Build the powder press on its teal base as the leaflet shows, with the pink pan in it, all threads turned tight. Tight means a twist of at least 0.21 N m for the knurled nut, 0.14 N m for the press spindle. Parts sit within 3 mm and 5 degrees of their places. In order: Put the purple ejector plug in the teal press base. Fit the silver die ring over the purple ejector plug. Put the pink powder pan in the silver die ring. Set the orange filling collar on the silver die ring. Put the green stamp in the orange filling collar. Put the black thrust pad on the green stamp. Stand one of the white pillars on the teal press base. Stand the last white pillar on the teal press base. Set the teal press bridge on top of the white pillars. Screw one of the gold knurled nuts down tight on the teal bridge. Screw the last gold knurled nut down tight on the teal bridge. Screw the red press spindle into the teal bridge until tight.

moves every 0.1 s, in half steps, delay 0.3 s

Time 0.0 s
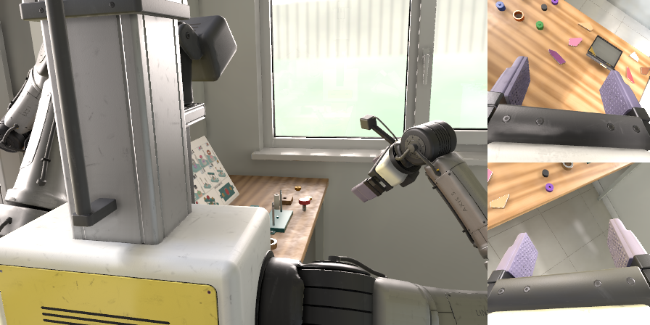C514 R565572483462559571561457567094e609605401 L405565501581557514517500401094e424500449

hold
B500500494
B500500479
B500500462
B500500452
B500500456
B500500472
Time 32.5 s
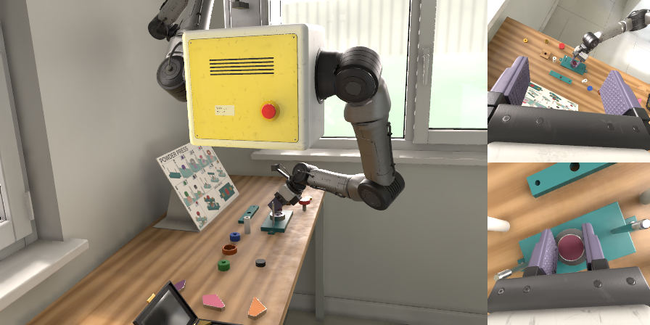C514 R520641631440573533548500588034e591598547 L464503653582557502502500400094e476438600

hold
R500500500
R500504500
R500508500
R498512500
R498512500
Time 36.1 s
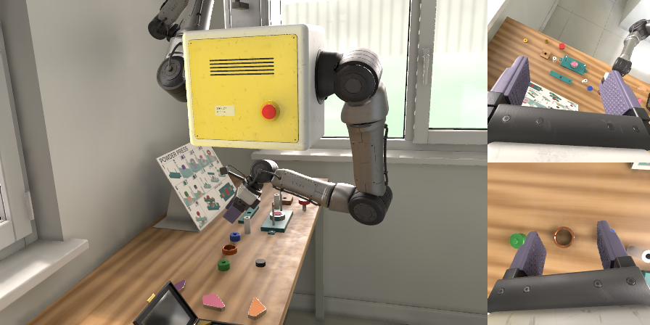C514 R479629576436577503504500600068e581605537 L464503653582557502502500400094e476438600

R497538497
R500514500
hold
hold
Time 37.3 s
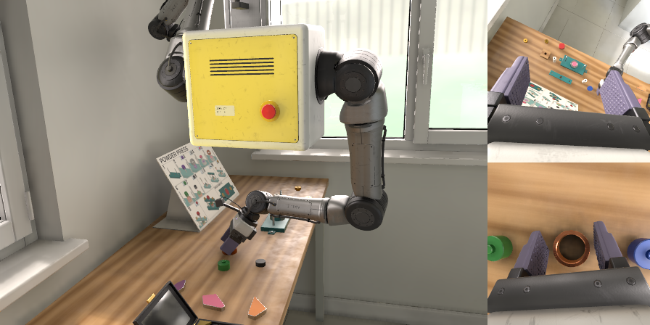C514 R477651572437577499498500600060e577607533 L464503653582557502502500400094e476438600

hold
hold
hold
hold
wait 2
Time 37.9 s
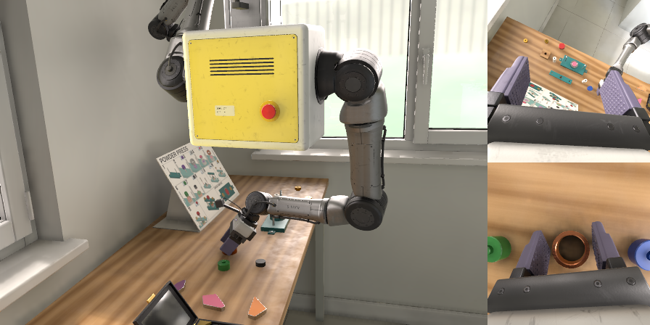C514 R477652572437577499498500600052e577607533 L464503653582557502502500400094e476438600

hold
R502468500
R503434503500502500500
R507406512500506500500e509496504
R513396522500510500500
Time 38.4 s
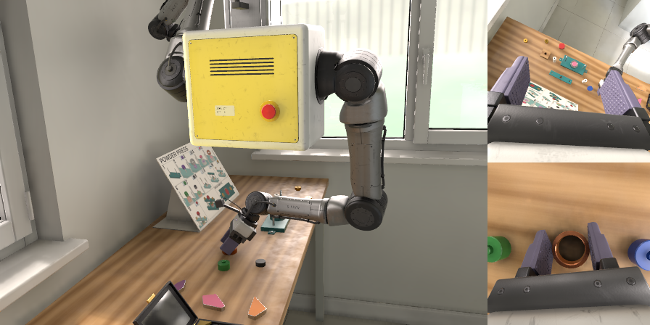C514 R477651572437577499498500600047e577607533 L464503653582557502502500400094e476438600

R526396537500516500500
R538406554500518500500
R549424569500520500500
R555440581500520500500
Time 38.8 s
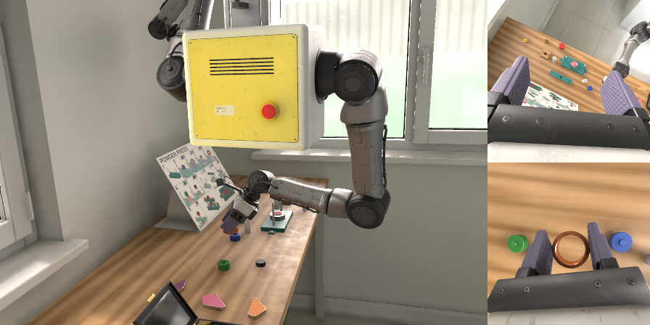C514 R479632575437577502504500600047e579606534 L464503653582557502502500400094e476438600

R561460589500520500500
R566472594502520500500
R568486596502520500500
R568496596500520500500
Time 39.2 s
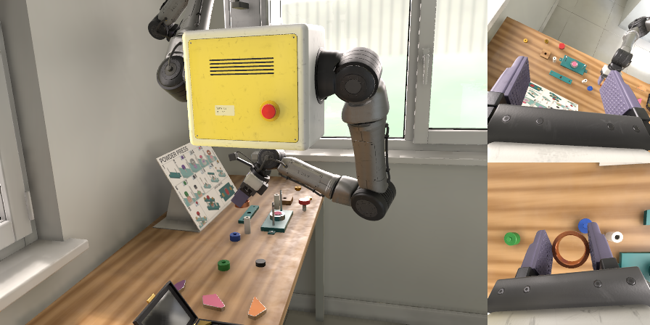C514 R489617589438577511518501598047e584603541 L464503653582557502502500400094e476438600

R568508596500520500500e520484519
R568520594500520498500e515488516
R564540587500520498500
R557558579500520500500
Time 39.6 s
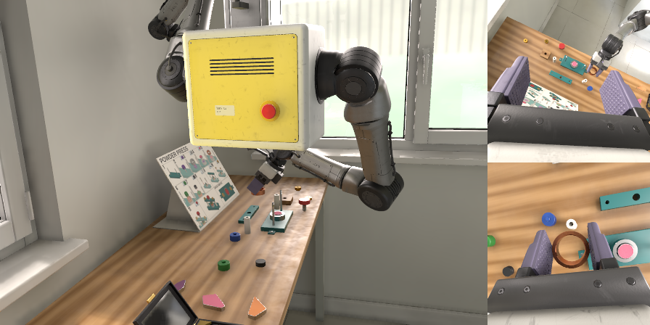C514 R503615609440577520532500595047e590599547 L464503653582557502502500400094e476438600

R545578562500518500500
R533592545502514500500
R517588523
R506570508500504500500
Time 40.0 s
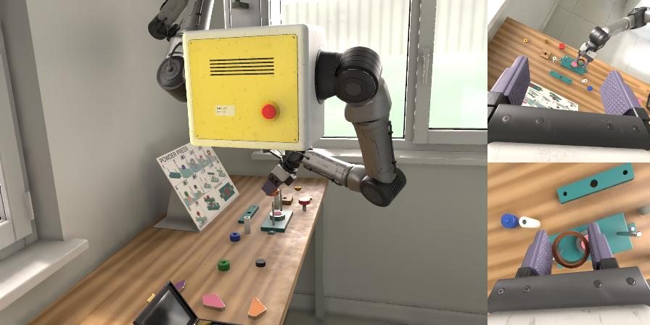C514 R516624626443577528545501590047e593597550 L464503653582557502502500400094e476438600

R500538502
R498514500
hold
hold
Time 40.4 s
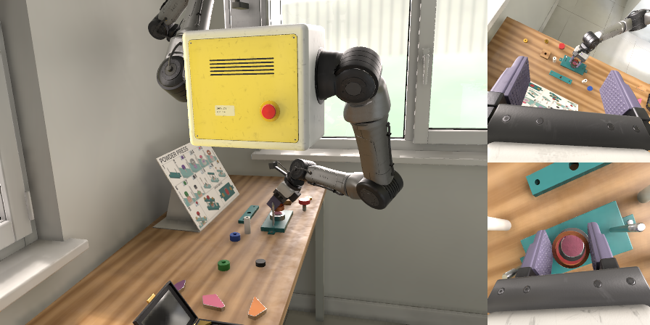C514 R520640631444577531549500587047e590598548 L464503653582557502502500400094e476438600

R500500500
hold
R500504500
R500508500
R500510500
R500510500
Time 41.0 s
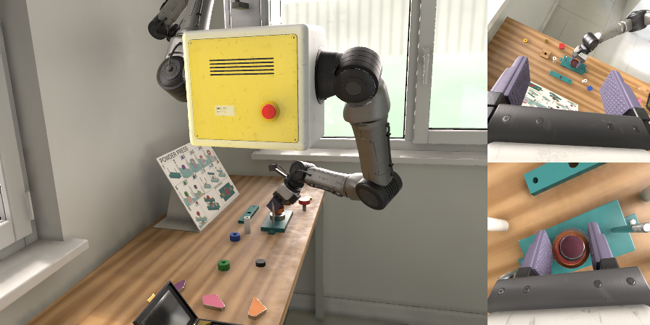C514 R519641631445577531549500587047e590598548 L464503653582557502502500400094e476438600

R500510500
hold
hold
R500502500500500498511
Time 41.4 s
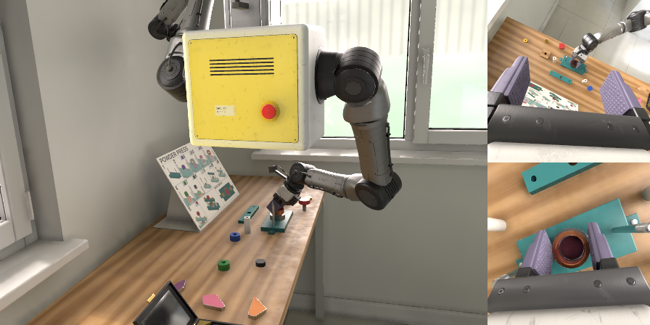C514 R519642631445577531549500587047e589599548 L464503653582557502502500400094e476438600

hold
hold
hold
R500500500
